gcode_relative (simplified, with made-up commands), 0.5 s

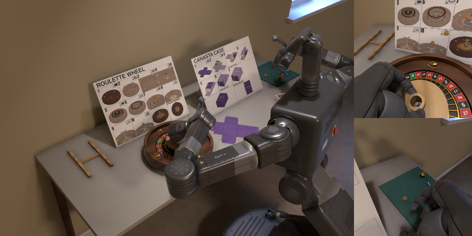R 375 -540 927, 39 11 -91, 28 -96 0, 24, tips 16 19 125, 15 74 126, 6 43 74, -10 40 66, -22 39 60. L 464 186 865, 20 -36 -91, -86 -50 0, 15, tips 15 -26 124, 15 -67 125, 6 -45 63, -10 -43 56, -22 -42 51. Base. Camera -211 1104 1824, 48 -64 -60, -80 -60 1

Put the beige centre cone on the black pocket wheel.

T1 G91 G1 X0.0 Y0.0 Z0.0 A0.0 B0.0 C0.0 S24.3
T2 G91 G1 X-0.4 Y0.2 Z-5.9 A0.0 B-0.2 C-0.1 S0.3
T2 M100 (thumb) 0.3 -1.0 0.0
